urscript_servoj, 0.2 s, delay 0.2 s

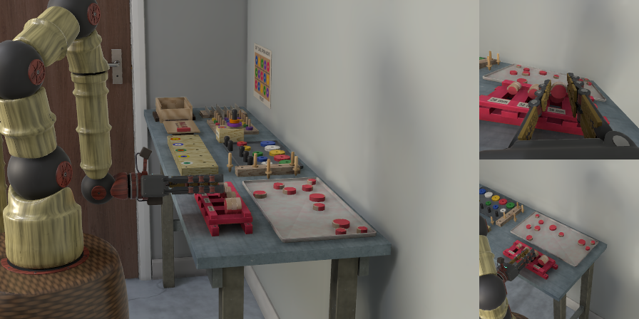R joints -40 -15 69 122 -123 87 -17, 461 57 88, 95 -30 -2, -28 -93 25, 34. Torso joints 81. Base. Camera -275 -1408 600, 47 84 -27, 88 -48 1
servoj([-0.6965, -0.2604, 1.2105, 2.1319, -2.1405, 1.5206, -0.3018])
rq_move(190)
set_torso([0.081])
set_base([0.000, 0.000, 0.0000])

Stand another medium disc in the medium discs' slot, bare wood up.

servoj([-0.6909, -0.2067, 1.2685, 2.0644, -2.1402, 1.5559, -0.2510])
rq_move(207)
